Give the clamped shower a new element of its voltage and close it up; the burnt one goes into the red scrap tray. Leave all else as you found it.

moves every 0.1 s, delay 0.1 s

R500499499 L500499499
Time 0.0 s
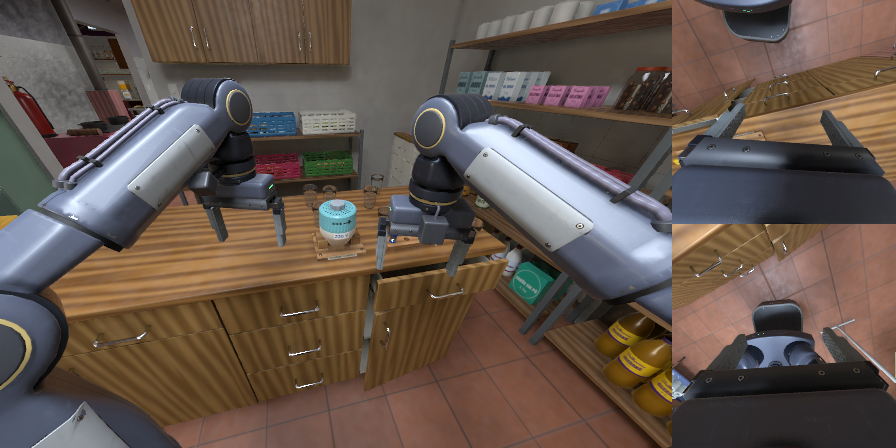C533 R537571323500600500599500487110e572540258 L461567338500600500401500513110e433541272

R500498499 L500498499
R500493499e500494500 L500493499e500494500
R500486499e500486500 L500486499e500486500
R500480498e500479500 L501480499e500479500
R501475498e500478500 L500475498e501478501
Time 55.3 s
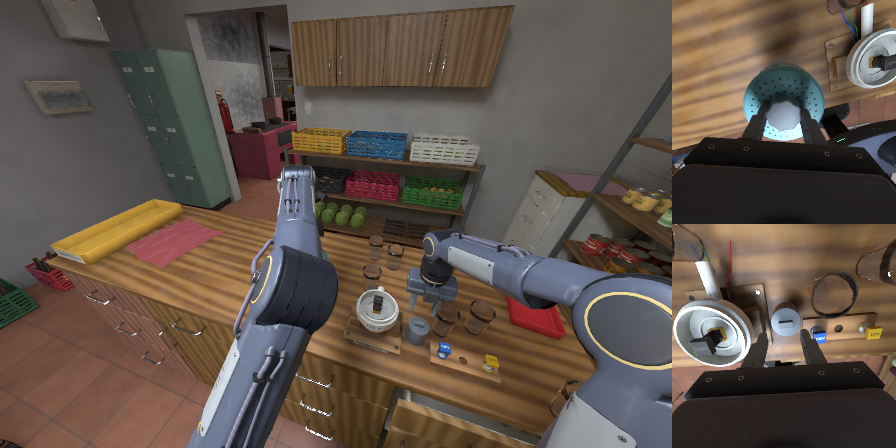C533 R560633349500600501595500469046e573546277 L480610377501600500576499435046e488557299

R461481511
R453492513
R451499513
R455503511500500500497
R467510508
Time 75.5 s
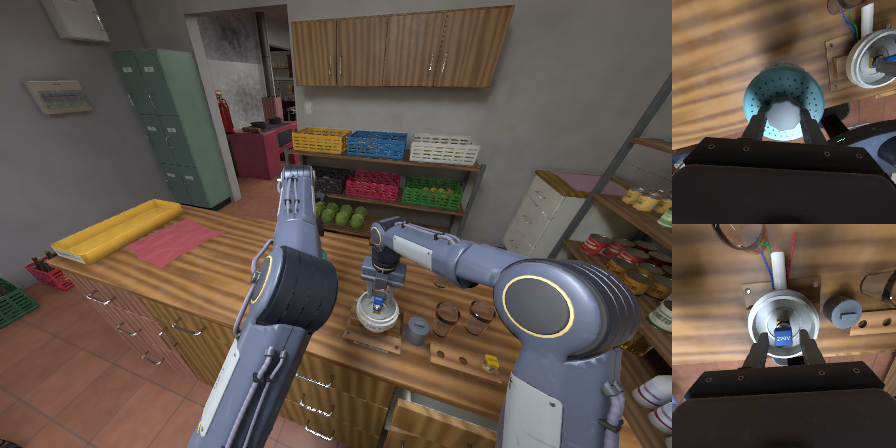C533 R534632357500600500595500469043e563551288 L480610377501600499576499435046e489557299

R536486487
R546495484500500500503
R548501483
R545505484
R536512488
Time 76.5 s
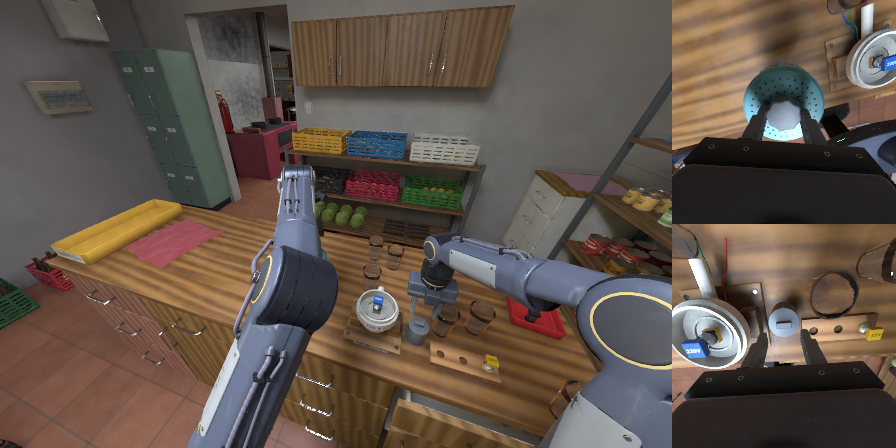C533 R563640348500600501595500469046e576548278 L480610377501600499576499435046e488557299

hold
hold
hold
R499501499
R499505499
R499512499
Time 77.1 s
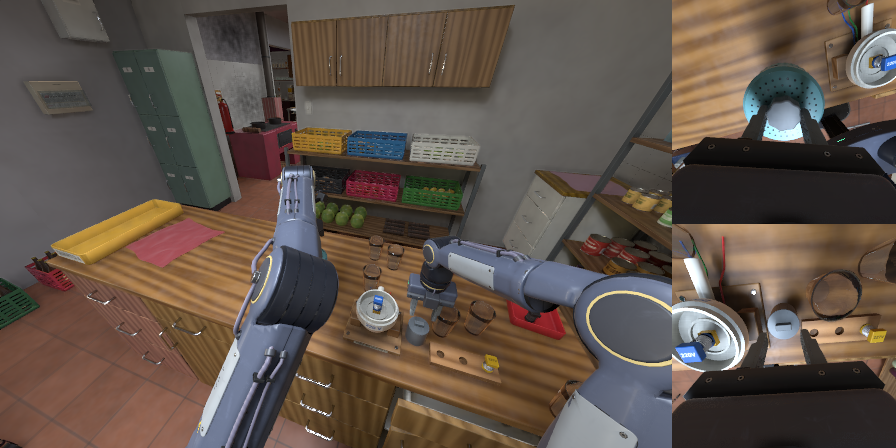C533 R563641348501600501595500469046e576548278 L480610377501600499576499435046e489557299

R500519500500500501500
R500523499
R499522499
R499514499
R499506499
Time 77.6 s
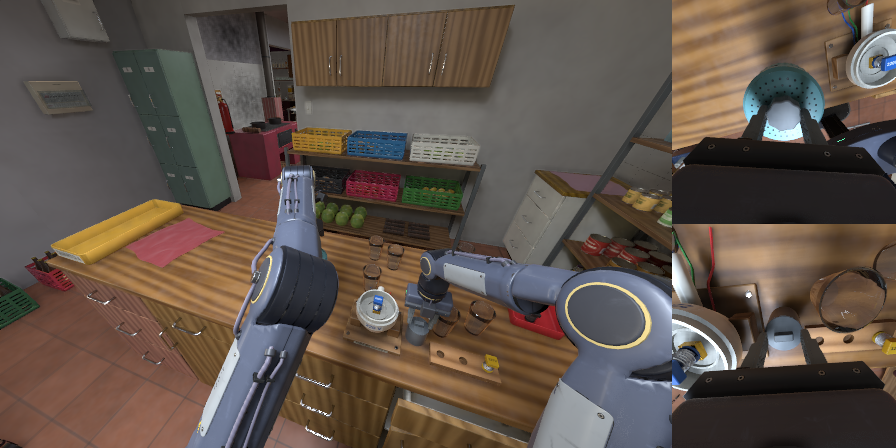C533 R563651348500600501595501469046e575550283 L480610377501600499576499435046e489557299

hold
R500500499
R500500499500500500460
R500500499500500500460
R499500499500500500460
R499500499500500500460
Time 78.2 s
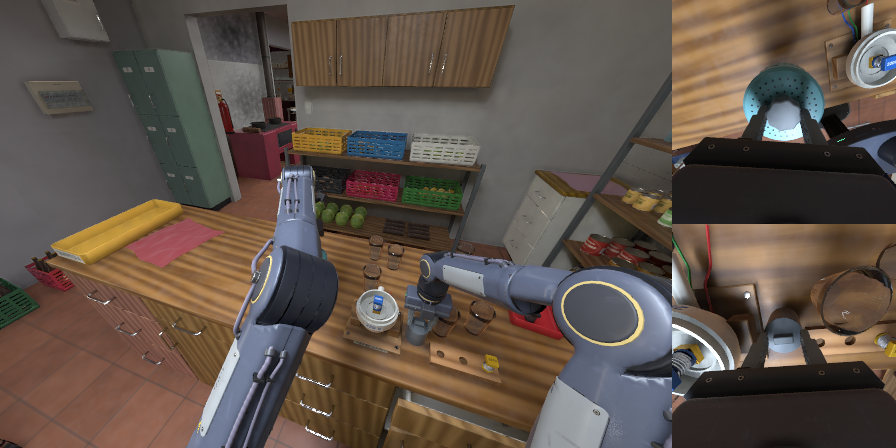C533 R563652348500600501595500469031e575550283 L480610377501600499576499435046e489557299

R499500499500500500469
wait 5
R500498499
R500494499
R500484499
R499472499
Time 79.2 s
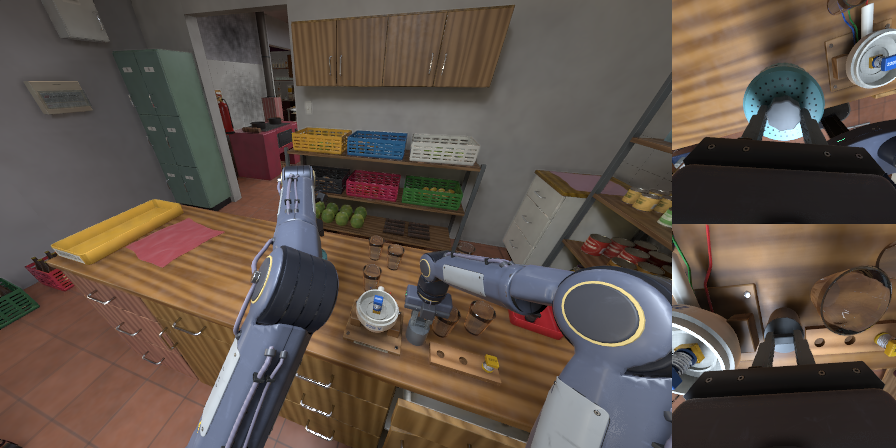C533 R563651348500600500595500469026e575550283 L480610377501600499576499435046e489557299

R499460499
R499450499
R499444499
R498445500
R489453503
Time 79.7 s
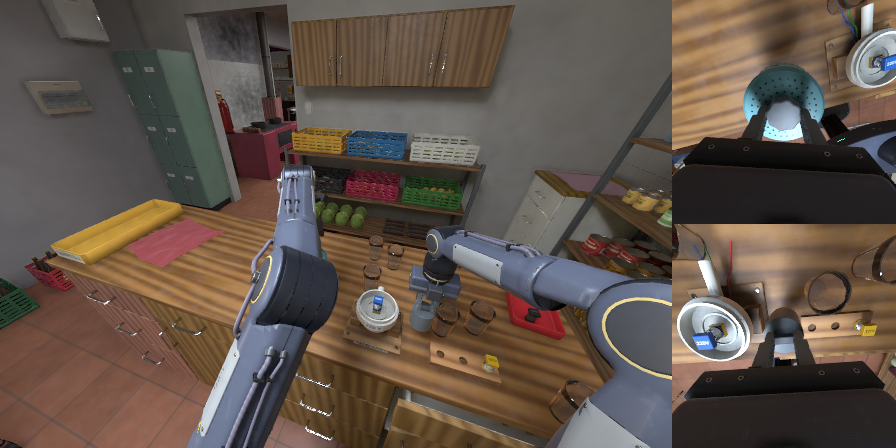C533 R563631348500600501595501469026e576546274 L480610377501600499576499435046e489557299

R478464505
R464479510
R453490513
R448498515
R447501515
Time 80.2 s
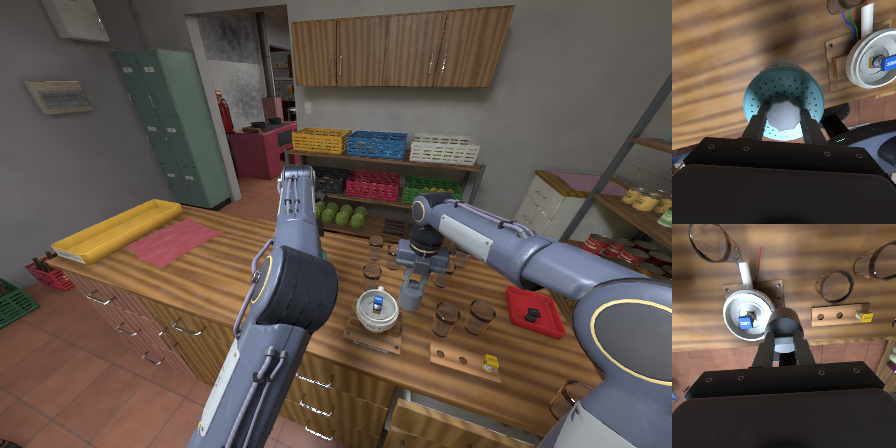C533 R547615353500600500595500469026e568547279 L480610377501600500576499435046e489557299

R461512511
R477524506
R491530502
R497528500
R500519499
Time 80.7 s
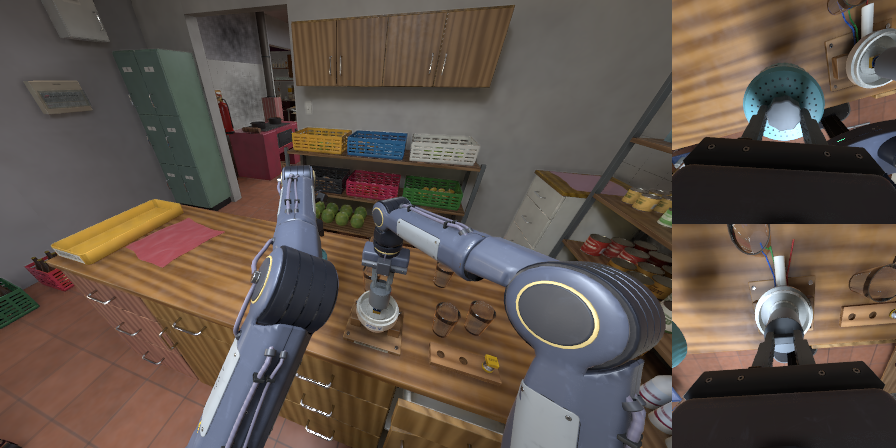C533 R533624357500600500595500469026e562550286 L480610377501600499576499435046e489557299

R501510498
hold
R500500499
hold
hold
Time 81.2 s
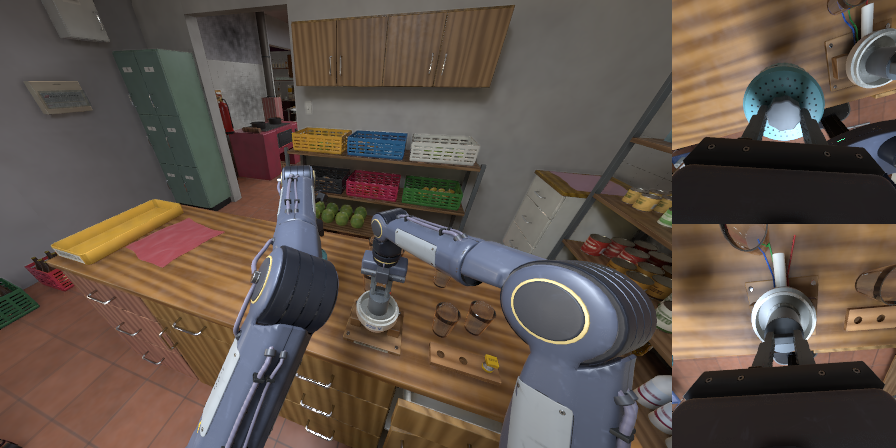C533 R533629357500600501595500469026e562550287 L480610377501600499576499435046e489557299

R500501499
R500503499
R500508498
R500512498
R500516499
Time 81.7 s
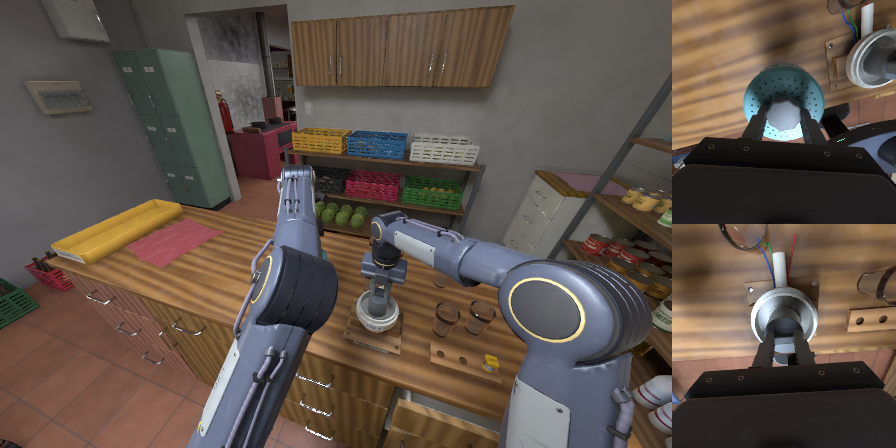C533 R533632357500600501595500469026e562550287 L480610377501600499576499435046e489557299

R500517499
R500517499499500500500
R500519499
R500520499
hold
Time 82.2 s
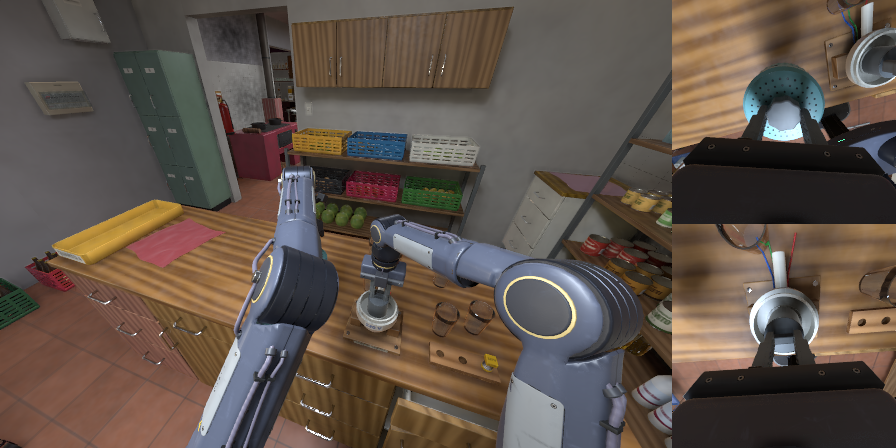C533 R533633358500600501595500469026e562551289 L480610377501600500576499435046e489557301

hold
R500518499
R500515499
R500510499
R500504498
R500502499
R500501499499500500520
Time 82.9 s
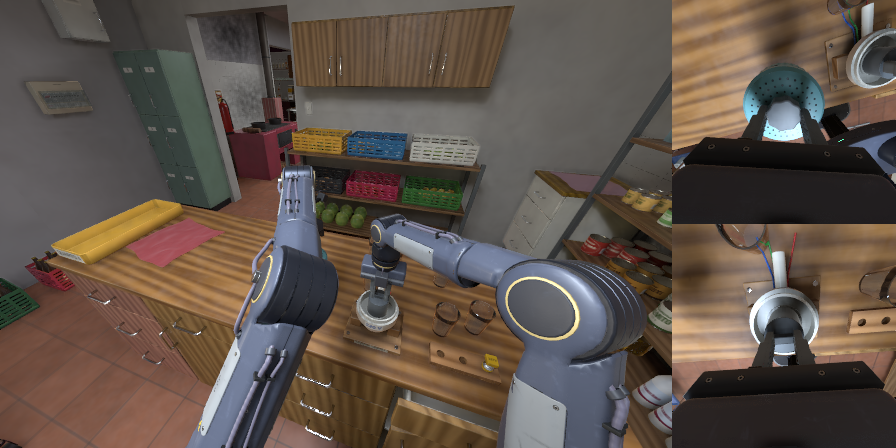C533 R533632358500600501595500469026e562551288 L480610377501600499576499435046e489557300

R500500498
hold
hold
R500500499
hold
hold
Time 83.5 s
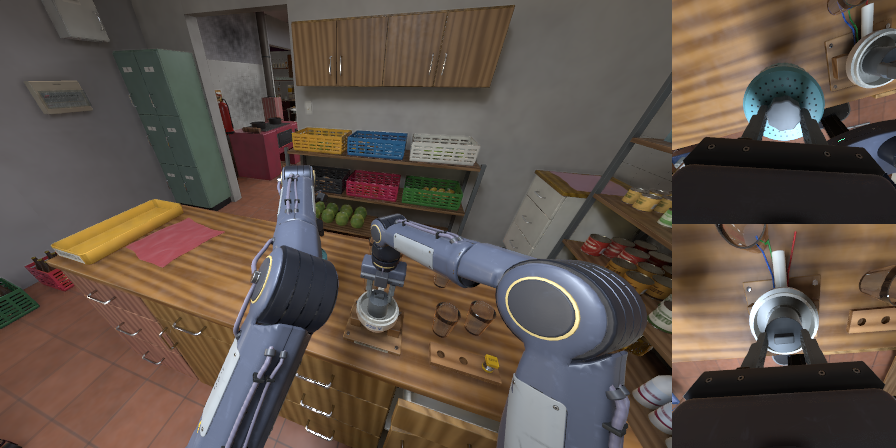C533 R533632357500600500595500469046e562551288 L480609377501600500576499435046e489557299

hold
R500498499
R500494499
R500483498 L502499498
R503474496 L505499496
R514473490 L514499493
R527478483 L524498490
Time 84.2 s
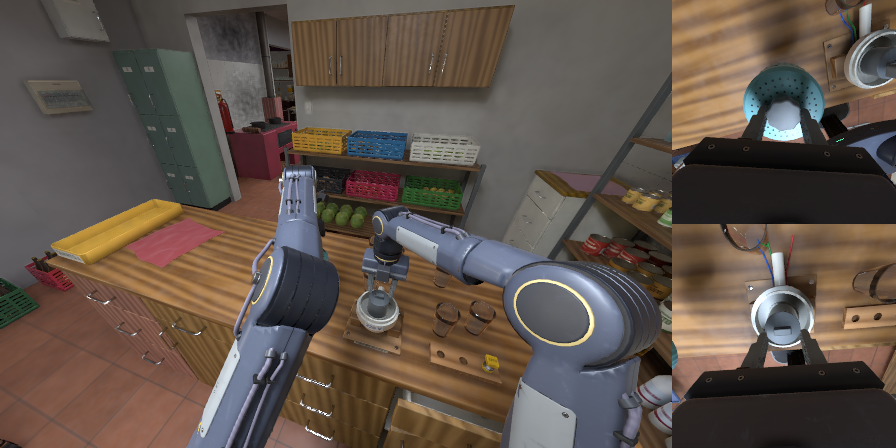C533 R535624356500600500595500469046e564548284 L483610376501600499576499435046e490557298

R540487475 L537497485
R548493470 L547497481
R551497468 L552497479
R551497468 L553497479
R550497468 L553497479
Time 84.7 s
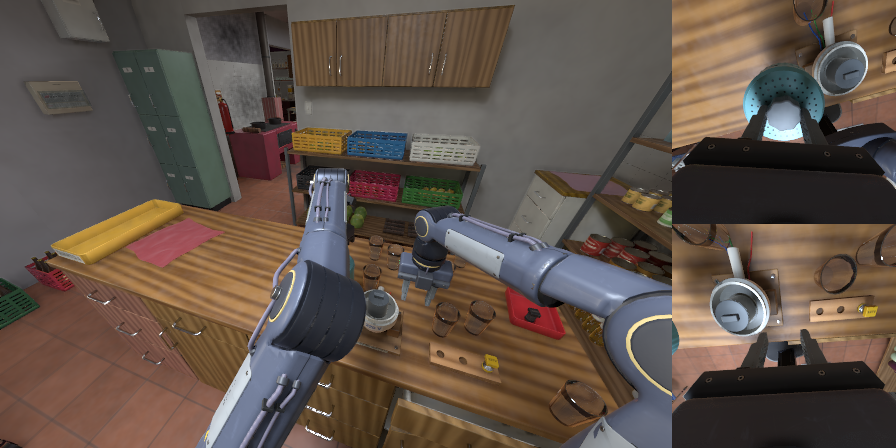C533 R556620343500600500595500469046e573544271 L503609368500600500576499435046e496557291

R548496469 L552496480e520508488
R549496468 L553497479e521510490
R546497470 L549499480e518510492
R540498474 L537511485500500499500e515509493
R530498481 L521523491
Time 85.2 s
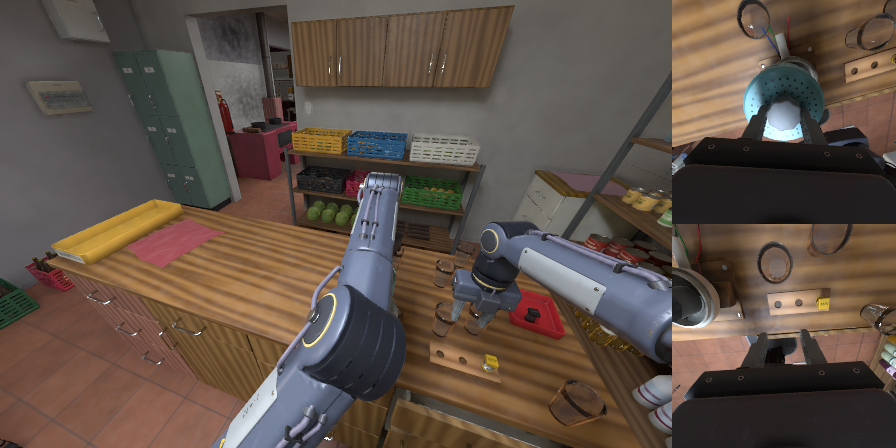C533 R582619327499600500595501469046e582542251 L531609358500600500576499435046e507562284

R517498489 L507529496
R508498493 L501527498
L498518499
L498509499
L499502499
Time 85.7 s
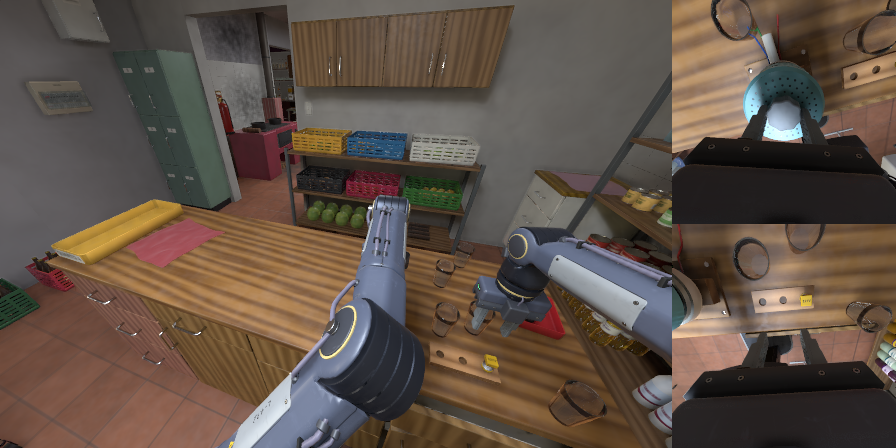C533 R588618324500600500595500469046e583542247 L533621357501600499576499435046e510564282

hold
L499499499
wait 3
L498499499
R498500499 L497498500
hold
hold
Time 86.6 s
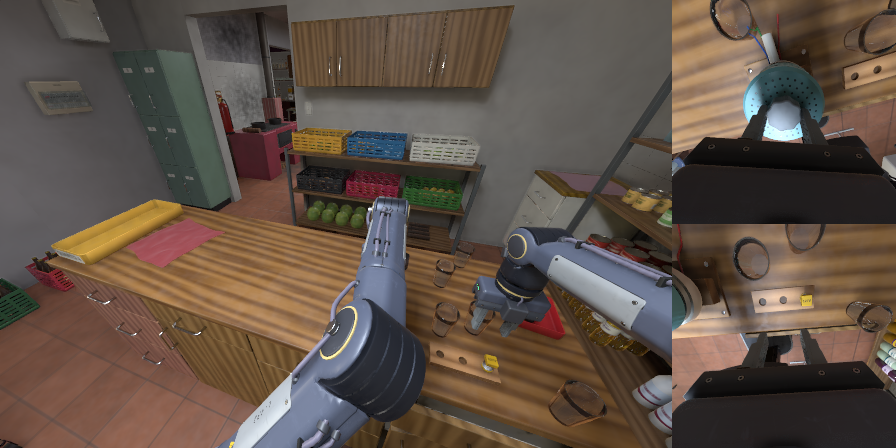C533 R587619324500600500595500469046e583542248 L532621357501600499576499435046e510564282

hold
L499501499
L499504499
L499508499
L499511499
L499510499
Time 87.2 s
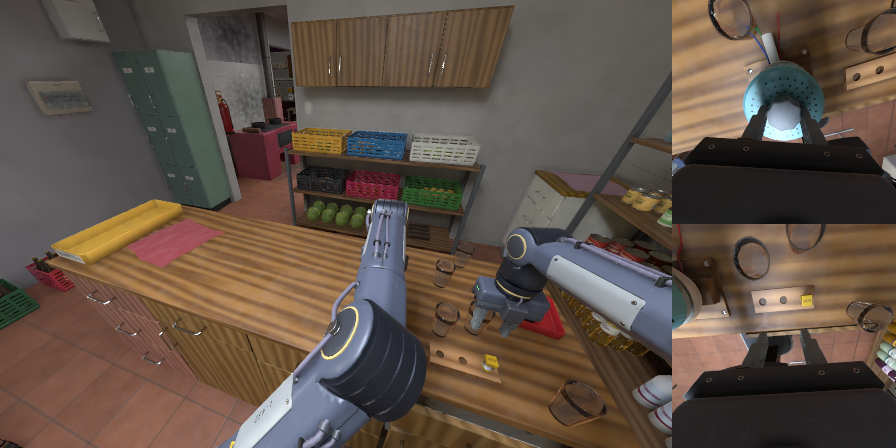C533 R587619324500600500595500469046e583542248 L532624357501600499576499435046e511564282

L499506499
L499501499500504500500
L499501499500510500500
L499501499500525500500
L499501499500539500500e494496503
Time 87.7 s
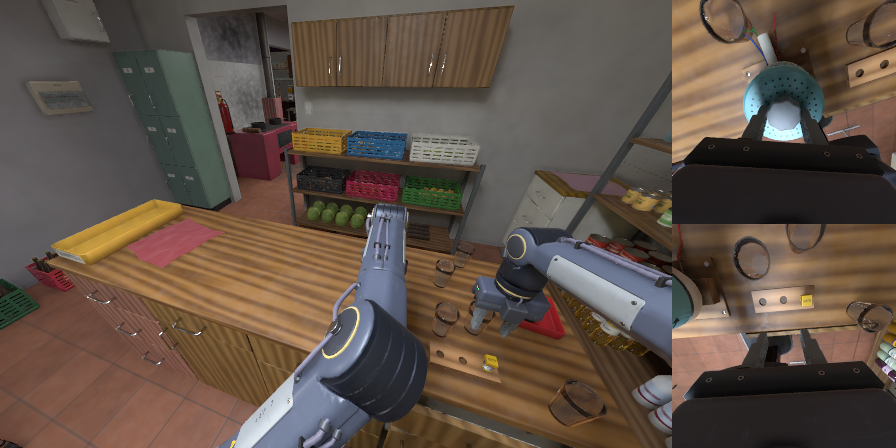C533 R587619324500600500595500469046e583542248 L533625357501600499565499424046e510564282

L499501499500550500500
L499501499500554500500
L499501498500556499500
L499501498500557499500e489492504
L499501498500556499500
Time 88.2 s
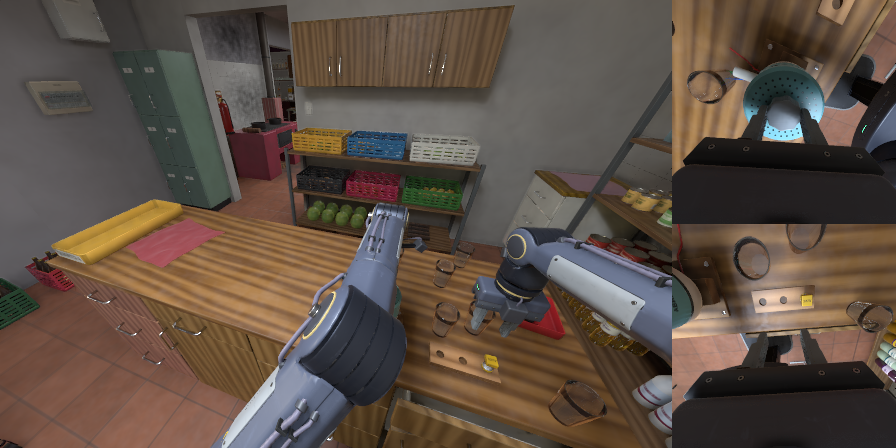C533 R587619324500600500595500469046e583542248 L533625357500600499478499402046e505560284

L499501498500557499500
L499501498500558498500
L499501498500557498500
L499501498500556498500
L499500497500557498500e487495506
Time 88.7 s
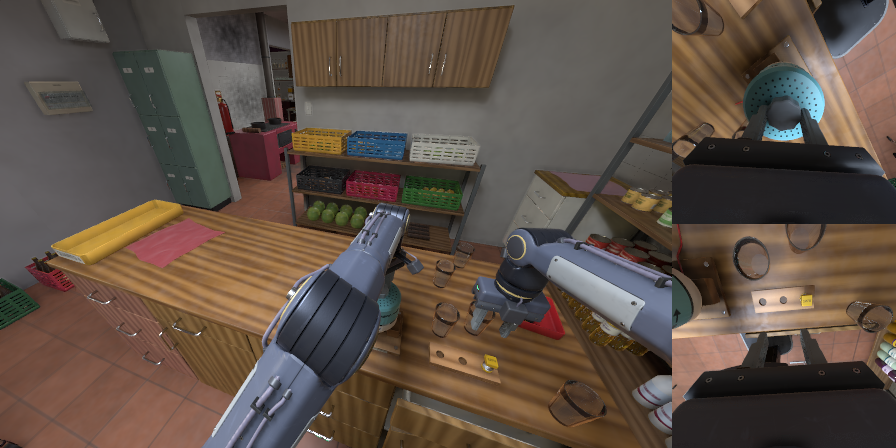C533 R587619324500600500595500469046e583542248 L532626358499600499406499466046e498557288

L499500497500556498500
L499500497499558498500
L498500497499558498500
L498500497499558498500
L498500497499556498500
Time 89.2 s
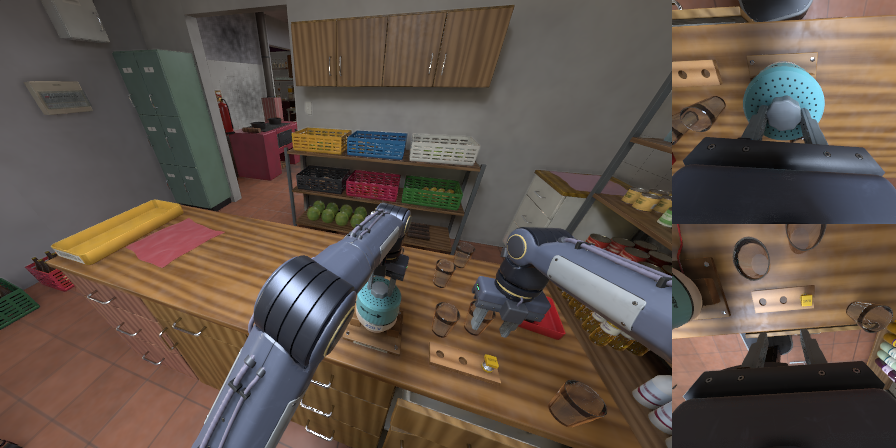C533 R587619324500600500595500469046e583542247 L533626358499600500414499552046e493555291

L498500497499556498500e488498509
L498500497498558498500
L498500497498558499500
L498500498498556499500
L497500498498556499500
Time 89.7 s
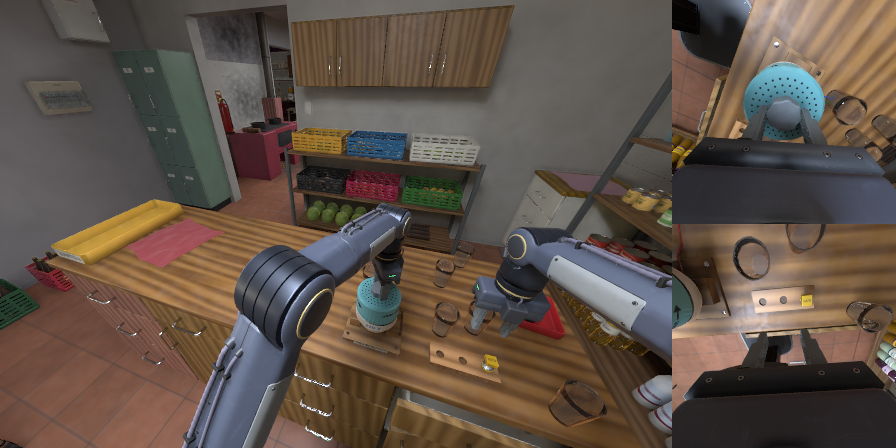C533 R587619324500600500595500469046e583542247 L533626357500600501506499600046e486553295

L497500498498557499500
L497500498498557499500e490502510
L497500498498557500500
L498499498499556500500
L498499499499557500500
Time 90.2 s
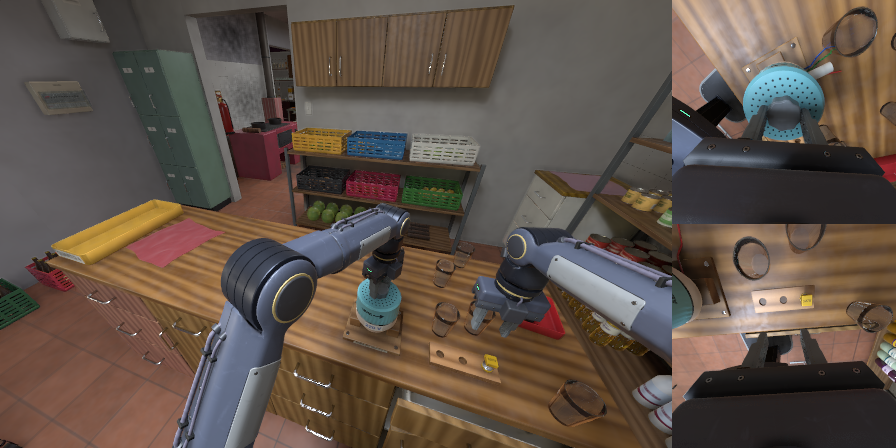C533 R587619324500600500595500469046e583542248 L533626357501600500587499550046e480554300

L498499499499557500500
L498499499499557500500
L498499499500556500500
L498499499500551500500
L498499499500547500520
